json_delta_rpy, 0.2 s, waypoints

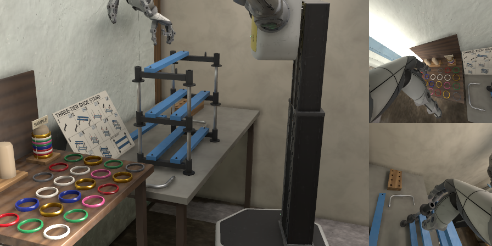R 547 -243 486, -1 0 -100, -80 -60 1, 61, tips 12 12 134, 26 90 136, 7 89 135, -11 43 71. L 572 435 667, -14 -5 -99, -94 -31 14, 104, tips 9 10 133, 25 -112 135, 6 -113 135, -11 -113 131. Base. Camera 294 2029 809, 6 -95 -31, -100 -6 0

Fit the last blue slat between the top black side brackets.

{"right": {"position": {"x": 13.6, "y": -17.4, "z": -1.6}, "rotation": {"roll": -0.5, "pitch": 0.1, "yaw": 9.5}, "grip": 0.60, "thumb": {"thumb_x": 0.3, "thumb_y": -0.3, "thumb_z": 0.0}, "index": {"index_x": 0.0, "index_y": 0.4, "index_z": 0.0}, "middle": {"middle_x": 0.0, "middle_y": 0.2, "middle_z": 0.0}, "ring": {"ring_x": 0.0, "ring_y": 0.1, "ring_z": -0.4}}, "left": {"position": {"x": 0.2, "y": -0.6, "z": 0.2}}}
